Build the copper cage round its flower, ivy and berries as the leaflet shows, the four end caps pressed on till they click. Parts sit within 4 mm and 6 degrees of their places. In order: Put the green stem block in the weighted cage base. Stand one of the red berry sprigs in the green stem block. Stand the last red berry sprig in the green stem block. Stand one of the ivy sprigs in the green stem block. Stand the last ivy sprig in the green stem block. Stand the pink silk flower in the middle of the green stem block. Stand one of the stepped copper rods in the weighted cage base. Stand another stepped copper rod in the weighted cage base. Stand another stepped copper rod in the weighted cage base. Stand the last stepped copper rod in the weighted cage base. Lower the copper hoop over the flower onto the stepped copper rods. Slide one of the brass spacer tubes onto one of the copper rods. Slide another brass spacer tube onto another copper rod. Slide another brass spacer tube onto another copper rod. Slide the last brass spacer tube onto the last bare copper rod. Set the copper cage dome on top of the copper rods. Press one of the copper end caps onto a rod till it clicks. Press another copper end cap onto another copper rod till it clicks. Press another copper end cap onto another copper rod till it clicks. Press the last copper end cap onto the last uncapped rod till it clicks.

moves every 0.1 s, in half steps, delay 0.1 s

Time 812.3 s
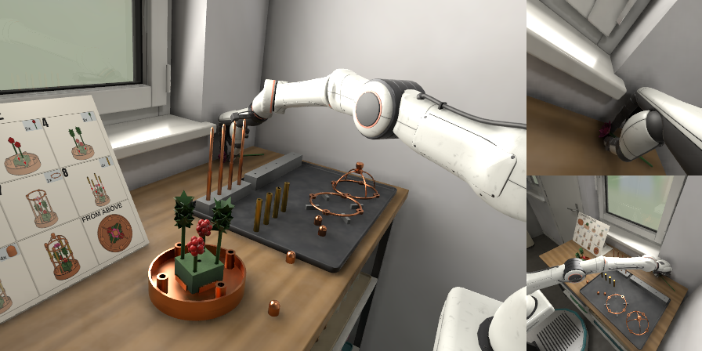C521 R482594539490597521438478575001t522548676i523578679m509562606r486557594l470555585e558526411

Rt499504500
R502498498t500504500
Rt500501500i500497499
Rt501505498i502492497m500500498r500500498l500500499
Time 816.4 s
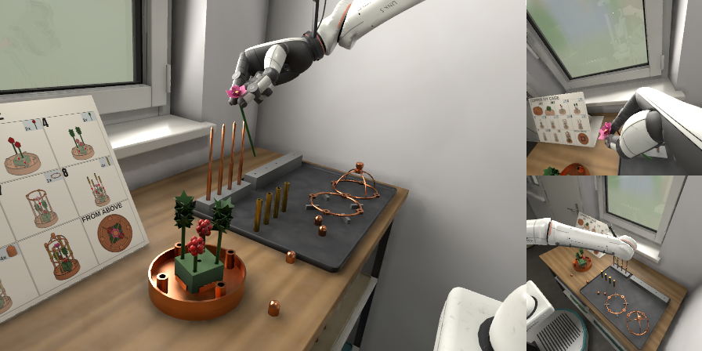C521 R491533441461563432419511557000t521552676i524572678m509564589r485561580l469559572e580465376

R488496393466490517500
R490496394466490517500
R490496394468488517500
R490500392468488515500
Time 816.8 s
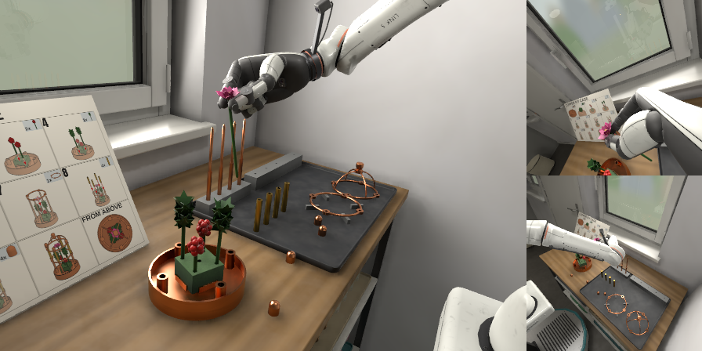C521 R488531418459540418414512549000t522552676i524572678m509564589r485561580l469559572e580462371

R488500393470490515500
R491500398477492511500
R494500406485494508500
R496498420
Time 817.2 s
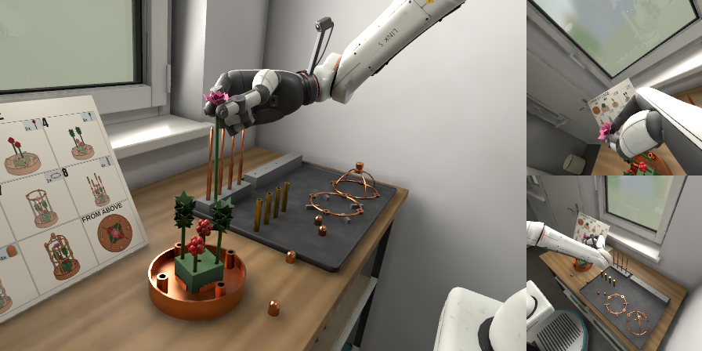C521 R485530395461520410410512541000t522552676i524572678m509564589r485561580l469559572e579460367

R496500432496498501500
R497506450
R499520464
R501538480
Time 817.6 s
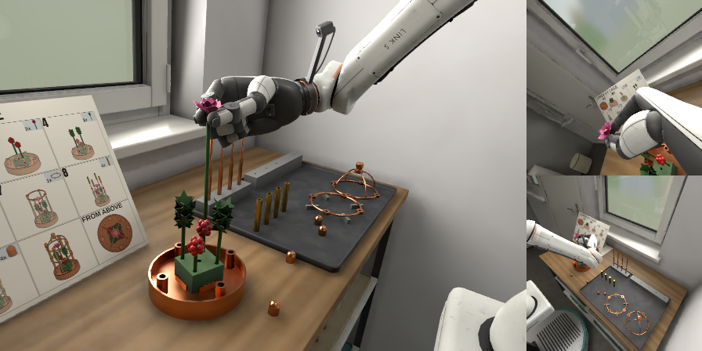C521 R483531382462518409409512540000t522552676i524572678m509564589r485561580l469559572e580457360

R501554492
R502560498
R502552500
R502534500
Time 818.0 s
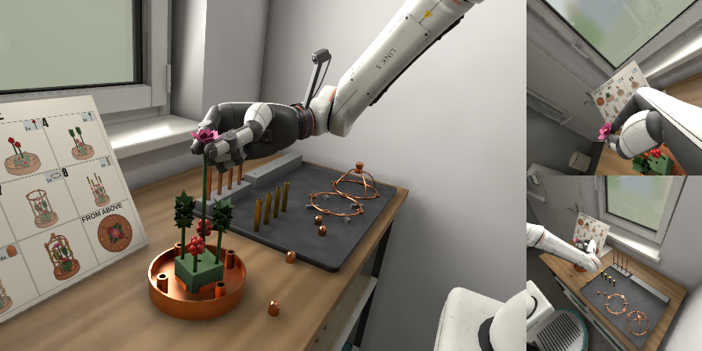C521 R483542380462517409409512540000t522552676i524572678m509564589r485561580l469559572e577459364

hold
hold
hold
R500504500502500502500
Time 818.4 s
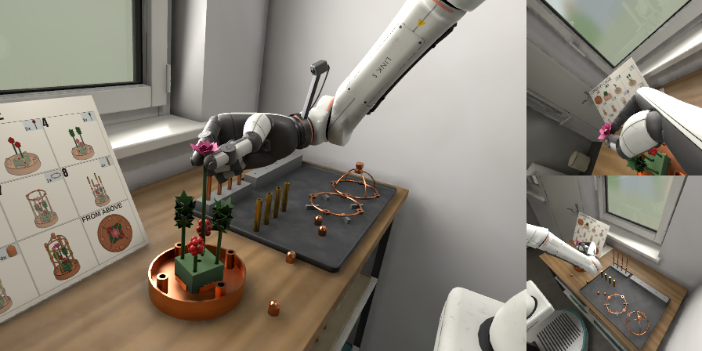C521 R483546381462517409409512540000t522552676i524572678m509564589r485561580l469559572e575461367

R498508500
R498510498500500502500
R502510498
R502510498
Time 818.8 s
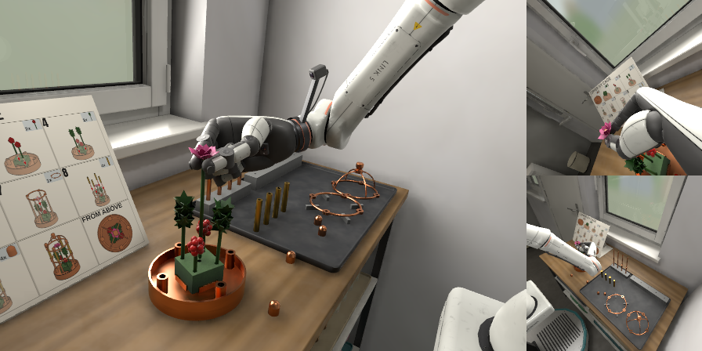C521 R482547381462518409409510540000t522552676i524572678m509564589r485561580l469559572e575462368

R502508500
hold
R502500500
hold
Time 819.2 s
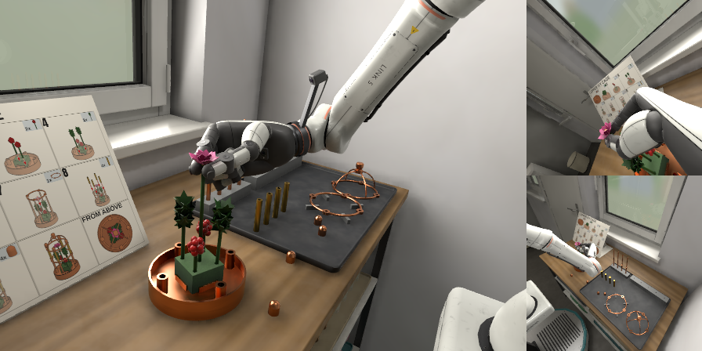C521 R483549381462517409409510540000t522552676i524572678m509564589r485561580l469559572e574462369

hold
R502510500
R504524497500500502500
R504528497
R504526499
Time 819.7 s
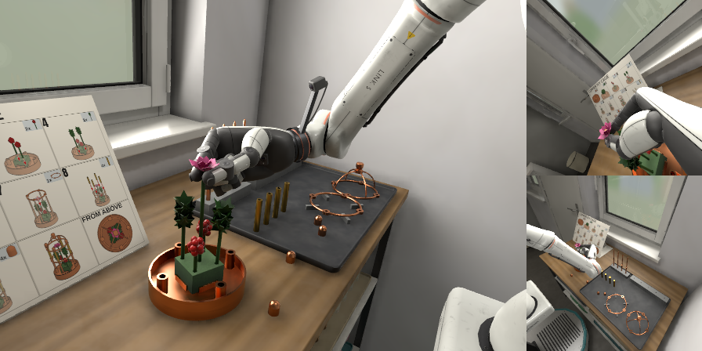C521 R483553380462517409409509540000t522552676i524572678m509564589r485561580l469559572e573463371

R502520500
R502514500
R502506498
hold
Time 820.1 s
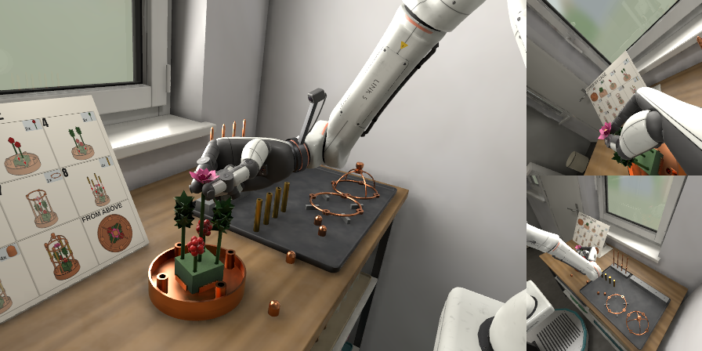C521 R483557381462517409409509540000t522552676i524572678m509564589r485561580l469559572e571466374

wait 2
Rt502507498i501494498
Rt501500500i500499500
Rt500499500i500501500
Rt500498500i500501500
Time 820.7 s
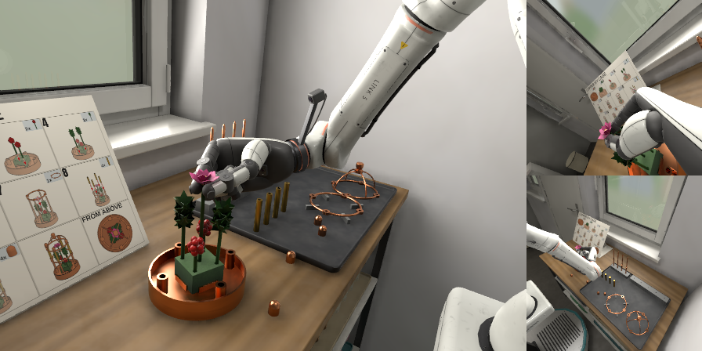C521 R483557380462517409409509540000t522551676i524573678m509564589r485561580l469559572e571466374

Rt500498500i500502500
Rt500498500i499503500
Rt500494500i498513500m500499506r500497504l501497503
Rt500495500i499511500r501496505l500498504
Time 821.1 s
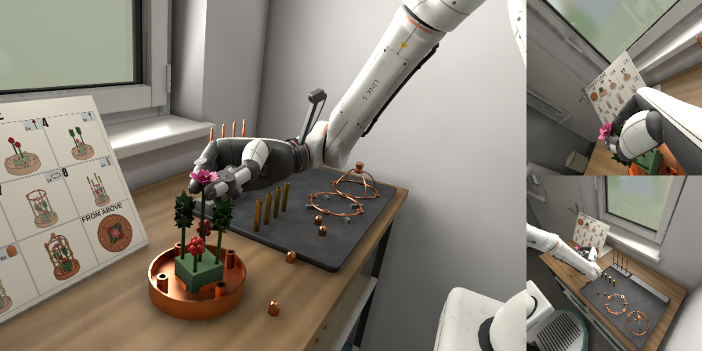C521 R483557380462517409409509540000t521548676i523575678m510564589r485561580l469559572e571466374

Rt500498500i499508500m499499511r500498509l501497508
Rt500502500r500499506l501500505
R505498507t500503500m499501505l501500503
R510496523m500500503r500500503l501500502
